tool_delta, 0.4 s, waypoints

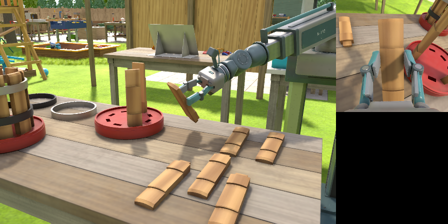R 50 238 865, -78 33 -54, -62 -26 74, 43. Base. Camera 372, 0 32 95, 100 0 0

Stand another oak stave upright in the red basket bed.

R527539503455532507490
